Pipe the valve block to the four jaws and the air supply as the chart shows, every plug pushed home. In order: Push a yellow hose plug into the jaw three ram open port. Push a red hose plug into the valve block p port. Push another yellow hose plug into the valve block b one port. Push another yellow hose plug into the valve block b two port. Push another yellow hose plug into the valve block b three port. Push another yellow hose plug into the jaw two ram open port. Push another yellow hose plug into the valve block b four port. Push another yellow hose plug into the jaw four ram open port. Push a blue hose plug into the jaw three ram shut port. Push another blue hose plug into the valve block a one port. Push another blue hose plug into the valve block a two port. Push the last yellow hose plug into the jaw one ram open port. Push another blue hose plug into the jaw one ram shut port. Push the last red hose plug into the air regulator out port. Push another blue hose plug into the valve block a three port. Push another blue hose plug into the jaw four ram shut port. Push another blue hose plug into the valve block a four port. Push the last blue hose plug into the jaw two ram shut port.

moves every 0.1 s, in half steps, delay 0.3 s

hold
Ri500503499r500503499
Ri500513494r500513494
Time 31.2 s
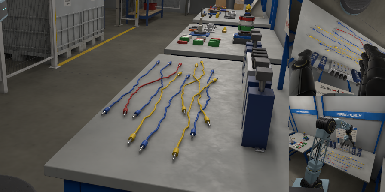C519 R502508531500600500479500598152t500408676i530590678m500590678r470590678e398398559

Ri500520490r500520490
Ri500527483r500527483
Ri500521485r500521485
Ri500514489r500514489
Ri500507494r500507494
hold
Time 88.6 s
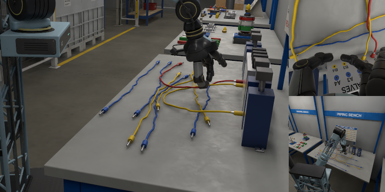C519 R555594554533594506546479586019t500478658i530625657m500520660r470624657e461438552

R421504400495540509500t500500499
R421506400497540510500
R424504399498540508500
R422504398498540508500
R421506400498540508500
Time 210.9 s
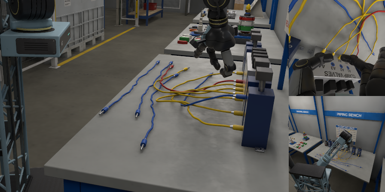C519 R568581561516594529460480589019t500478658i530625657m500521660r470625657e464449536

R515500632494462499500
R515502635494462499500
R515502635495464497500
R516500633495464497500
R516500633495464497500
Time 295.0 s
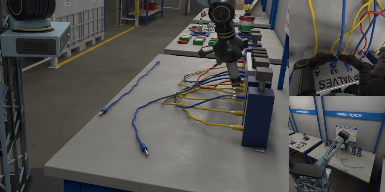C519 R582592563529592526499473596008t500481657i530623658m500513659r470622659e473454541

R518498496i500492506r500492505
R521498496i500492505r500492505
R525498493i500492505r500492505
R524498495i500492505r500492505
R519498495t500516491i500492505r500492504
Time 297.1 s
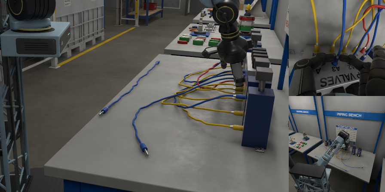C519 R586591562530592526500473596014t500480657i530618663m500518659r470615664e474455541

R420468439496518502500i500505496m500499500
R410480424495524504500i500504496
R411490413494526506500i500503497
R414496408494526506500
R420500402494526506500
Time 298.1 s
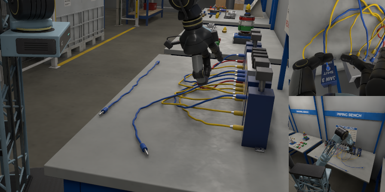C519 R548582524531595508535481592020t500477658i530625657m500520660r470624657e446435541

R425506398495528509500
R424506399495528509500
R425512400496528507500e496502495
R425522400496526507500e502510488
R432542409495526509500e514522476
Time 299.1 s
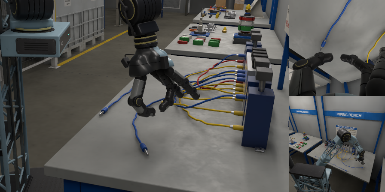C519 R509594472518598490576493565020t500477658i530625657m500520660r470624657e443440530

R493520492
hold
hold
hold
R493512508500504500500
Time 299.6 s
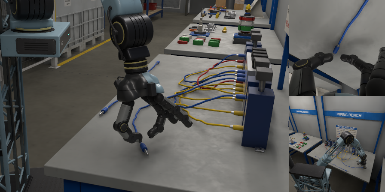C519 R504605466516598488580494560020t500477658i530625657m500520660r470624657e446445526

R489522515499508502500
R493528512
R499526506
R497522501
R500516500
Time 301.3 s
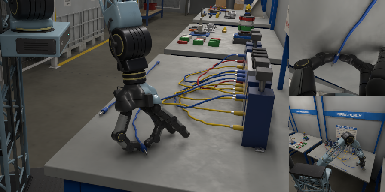C519 R503612468514598487582496557012t500481658i530625657m500516661r470624657e450449525

Rt500508496i500492506m500487493r500493506
R500496500t500509496i500492506r500492506
R500486500i500492506m500489495r500492506
R498472499t500509496i500492506m500488495r500492506
R500460500t500509495i500492505r500492505
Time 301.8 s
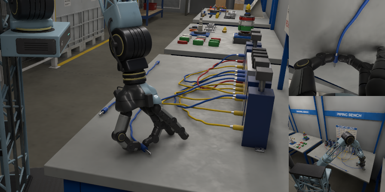C519 R503613468514598487582495557007t500482657i530619662m500512658r470618663e450449525

R500458500i500492505m500487494r500492505
R500464500t500510495i500492505r500492505
R499478502i500492505r500492505
Ri500492504
R502498501
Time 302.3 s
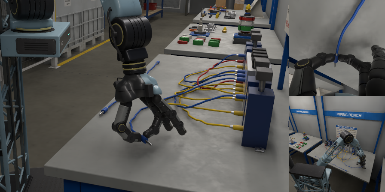C519 R503604468515598487582496557007t500482657i530606670m500513659r470606671e447443529

hold
Ri500497501m500486493
R503488502501496498500t500513492m500481490r500500499
R510468506502488497500m500480489
R523444513503478495500t500515491m500479488r500499500
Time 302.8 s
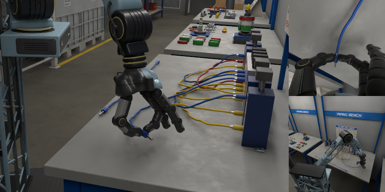C519 R503602468514598487582496557006t500483658i530597675m500513659r470599675e446443530

R539430520507466492500r500496501
R563430531509458492500
R582442542511452493500
R600462550514448492500
R609484555516448493500
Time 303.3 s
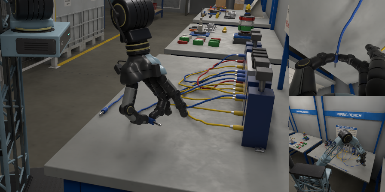C519 R510590472521598493569490572006t500483658i530595676m500513660r470596676e436438529

R611502551515448494500
R614510546515450494500
R607518535514460496500
R590526519508476498500e563566474
R571528508504490498500
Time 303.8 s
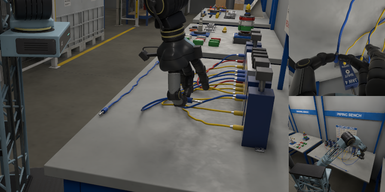C519 R537584485523596515528478593006t500483658i530595676m500513660r470594676e441450518

R550524501
R528516495
R514506496
hold
hold
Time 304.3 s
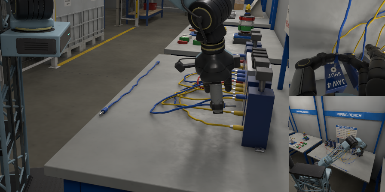C519 R556590489521595524513473595006t500483658i530595676m500513660r470594676e454463514

hold
R510502499499498502500
R519502499
R519502499499498502500
R513500498
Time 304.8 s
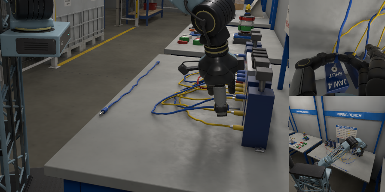C519 R558590489522595524513473595006t500483658i530595676m500513660r470594676e455464514

R511498497
R511500497
R512500500
R512498502
R512496502
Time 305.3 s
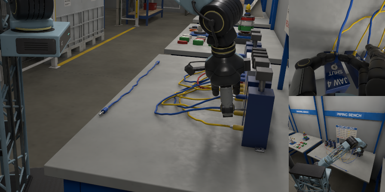C519 R562590488520595524512473596006t500483658i530595676m500513660r470594676e458466514

R511496501
R513496501
R514496499
R514498499
R509498500
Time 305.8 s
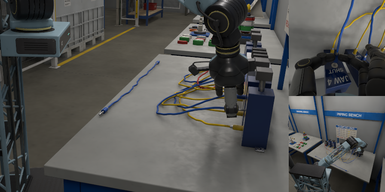C519 R564590488520595524513473596006t500483658i530595676m500513660r470594676e460468514

R508498502
Rt500515490m500480489
hold
hold
R505498503t500508495m500489495
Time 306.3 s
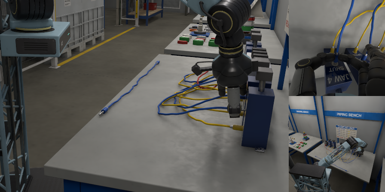C519 R566590487520595524513473596006t500483658i530595676m500513660r470594676e460469514

R503498502501498498500t500501500m500499500
R500500504499494493500t500499500m500501500
R495506504498488487500
R490508506497486485500t500499500m500501500
R490510506499488486500t500499500i500502499m500501500r500502499
R493506505499492490500t500496500i500505497m500505500r500506498
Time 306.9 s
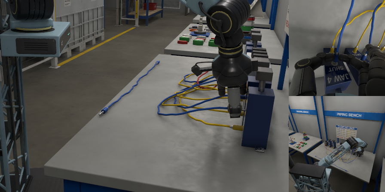C519 R566590487523594524509473596009t500481659i530595676m500514660r470594676e458468513

R496504502500496496500t500496499i500515492m500506499r500517491
R499500502i500517490m500505500r500520489
Rt500498499i500520487m500502500r500519488
Rt500501500i500515489r500513490
Ri500510492r500508493
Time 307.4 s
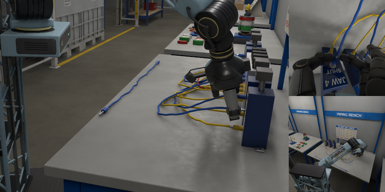C519 R564592488529592525499474596018t500477658i530605671m500519660r470605671e453468510

Rt500505500i500506495m500497500r500504496
R499500497t500505500m500495500
Rt500505500m500495500
R498498499t500498500m500495500
Rm500495500
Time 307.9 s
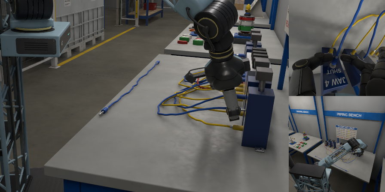C519 R564592488529592525499474596017t500479658i530623658m500519660r470619662e453468509

Rt500505497i500497503m500492495r500503497
R503500499t500510495i500494505m500486491r500499501
R507498499t500509496i500493506m500490493r500495504
R512498500t500509496i500492506m500489494r500493505
R515498497t500510496i500492506m500486493r500493505
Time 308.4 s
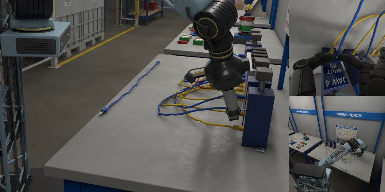C519 R564591488529592525499474596009t500480657i530623658m500513659r470619662e453468509

R518498496t500511495i500492506m500483491r500494504
R520498497t500512494i500492505m500480488r500493504
R523498497t500513492i500492505m500477486r500494504
R524498495t500515491i500492505m500475484r500494504
R521498496500500500500i500492505r500495503
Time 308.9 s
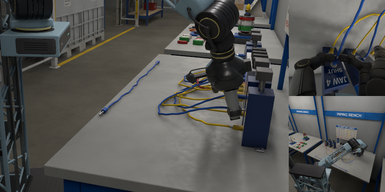C519 R565591487529592525500474596007t500483657i530611667m500514659r470609669e454469509

R520496497i500491504r500498501
R522496498i500494503
R522496498500500500500i500495502r500499500
R517496498
R514496499r500498501
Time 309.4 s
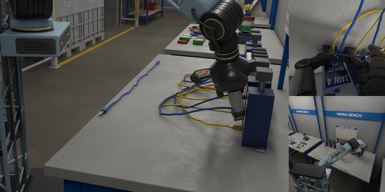C519 R567592487529592526500473596007t500483656i530598675m500514659r470602674e456471509

Rr500497501
R514496499
Rr500497501
Rr500496501
hold
R510496499t500508496m500486493r500499500
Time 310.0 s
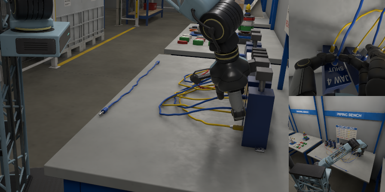C519 R567592487529592526500473596007t500483656i530595676m500514659r470595676e456470509

R503498499500500500500t500500501m500499500r500503499
R498500499t500499500m500499500
Rm500499500
R494492499t500499499m500500499
R480476498500502500500t500499499
R457462503499508502500t500497499m500503499
R431456516497518501500t500497500i500510495m500504500r500509495
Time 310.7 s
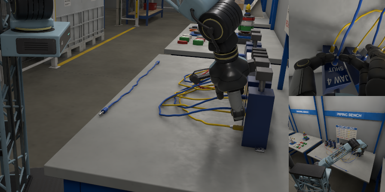C519 R567592487530592526500473596010t500481657i530595676m500515660r470598675e455470509

R413462529496530502500t500498501i500519489m500504501r500516491
R405474538495538504500i500520488r500516490e439406555
R406486544497544505500t500499501i500518488r500515490e451412566
R405494550496546507500i500511492r500512491e465414581
R399498553496548507500i500507494r500509493e476416592
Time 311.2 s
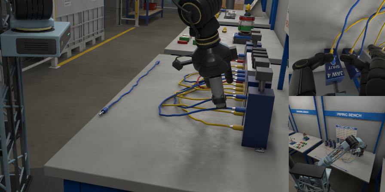C519 R551583490532593518517476596017t500479657i530608669m500519660r470609669e441449518

R393502559495550509500e484422601
R386504559497554510500i500505496e492430611
R394504557497552510500i500505496r500501499e499442607
R408504549497544510500e504456594
R419506541498538508500e507468585
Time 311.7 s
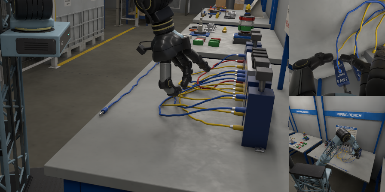C519 R524582504532595499558481579018t500478657i530620661m500519660r470624658e434428543

R424506540500538509500e508474578
R423508542500538509500e507478568
R423510542500538509500e504482558
R424522540501538510500e512490548
R427536539501540510500e529500537
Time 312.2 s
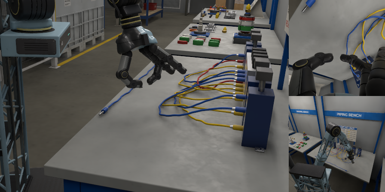C519 R499583515523596486586486549018t500478657i530623658m500519660r470625657e433419564

R431548537502542508500e545508530
R438560532502540508500e566520521
R448568528501536507500e584532513
R463562520501526507500e579534503
R477548512500514504500
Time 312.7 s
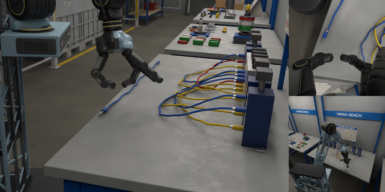C519 R479592526511598481599491514018t500478657i530623658m500519660r470625657e441420572

R485528506
hold
R500500500500500500500
hold
hold
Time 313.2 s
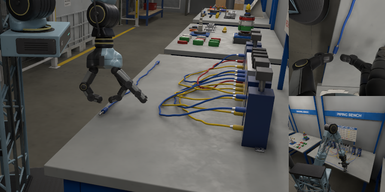C519 R471605530504598480600495497018t500478657i530623658m500519660r470625657e454426572

R501510507500498500500
R499520513500496500500
R499526511500496500500
R500526504
R500524500
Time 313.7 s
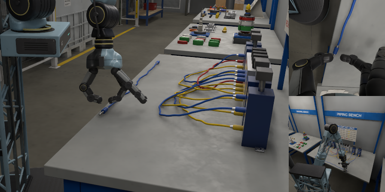C519 R471606530505598481600495498018t500478657i530623658m500519660r470625657e456427572

R500518500
R500512500
R500506500
R500504500
hold
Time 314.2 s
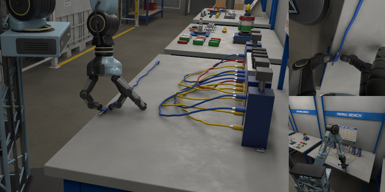C519 R471612531505598481600495499018t500478657i530623658m500519660r470625657e463432570

Rt500500501
hold
Rt500500501m500499500
Rt500504501m500496500
Rm500495500
Rt500504500m500495500
Rt500499500m500499500
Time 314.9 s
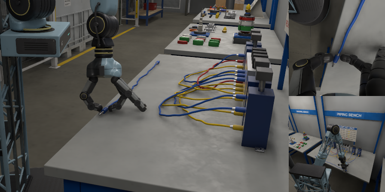C519 R471612531505598481600495499016t500479657i530623658m500518660r470625657e463432570

Rt500501498i500500499m500495497r500498502
Rt500505497i500497503m500490494r500494505
Rt500508496i500493506m500486492r500493506
Rt500508496i500492506m500488494r500492506
R500492500t500509496i500491507m500489495r500492506
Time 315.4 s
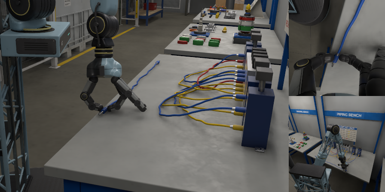C519 R471613531505598481600495499009t500481657i530620661m500514659r470623659e463432570

R500480500i500492506r500492506
R498468499t500509496i500492505m500488495r500492505
R500458500t500509495i500496503m500487494r500492505
R500460500t500510495i500496502r500492505
R500468500i500496503r500492505
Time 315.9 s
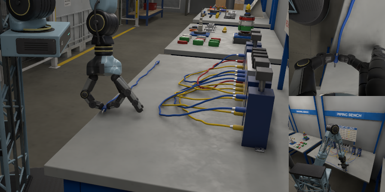C519 R471609531505598481600495499007t500483657i530610669m500513659r470610668e459429571

R500484500i500499501r500493504
R500494500
hold
hold
R514480503500492500500m500486493r500498501
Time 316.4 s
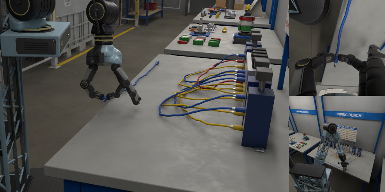C519 R471602531505598481600495499006t500483658i530605672m500513659r470599675e451424574

R530460508501482498500t500513492m500481489
R549440511502470497500m500480488
R566434514501460494500t500514492m500479488e425468506
R584440518502456492500e444478505
R598450526504454493500e464490491
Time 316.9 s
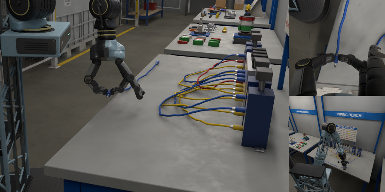C519 R477595533508598482599494512006t500483658i530606672m500513659r470598676e442419575

R610468525504450493500e485502466
R617484525505448491500e506514446
R622496528507446492500e521526431
R624502529508446493500e526534421
R624502529509446492500e533542413
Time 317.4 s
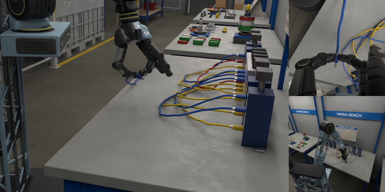C519 R504583539520597490584488553006t500483658i530606672m500513660r470597676e435417572

R625502527509446492500e537548411
R625502527508446493500
R625504527510448494500
R623508522510450494500
R620514515510452494500
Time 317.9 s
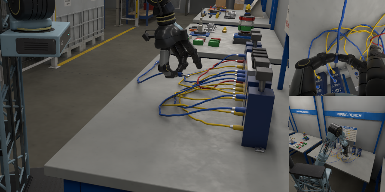C519 R536583547525597508548480586006t500483658i530606672m500513660r470597676e445428552

R607522510507462495500e567580446
R592528504504478498500
R569528500501492498500
R547526494501498498500
R526516494
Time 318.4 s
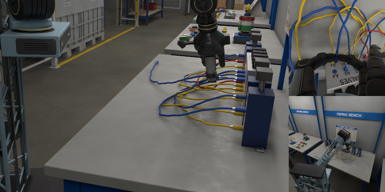C519 R566587552521595524513473595006t500483658i530606672m500513660r470597676e462448537

R513506498
hold
hold
R509498496
R519496495500502500500
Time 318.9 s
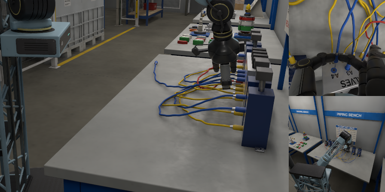C519 R573591551521595525512473595006t500483658i530606672m500513660r470597676e468454535

R519498495
R514500496
R508500498
R510500499
R512498500
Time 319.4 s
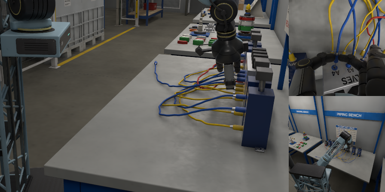C519 R577591550521595524513473595006t500483658i530606672m500513660r470597676e470456535

R512498502
R512496502t500515490r500499500
R512496500
R513496498
R515498497m500480488r500498500
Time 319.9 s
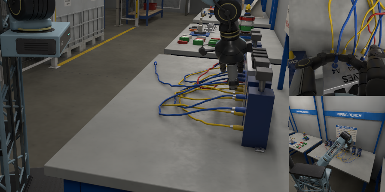C519 R579590549521595524513473595006t500483658i530606672m500513660r470597676e471457536

R513498498
R510498499
hold
hold
hold
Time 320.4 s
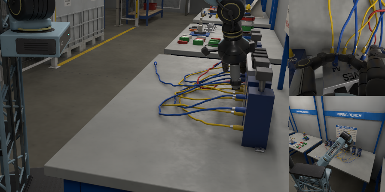C519 R581590549521595524513473595006t500483658i530606672m500513660r470594676e472458535

R506498501t500508496i500501499m500489495
R504498500t500501500i500501500m500499500
R501500503499494493500t500499500m500501500
R495506504498488487500i500501499
R491508504497486485500t500499500m500501500
R490508506497488485500t500499500m500501500r500502499
R493506505499492490500t500495500i500503499m500505500r500504498
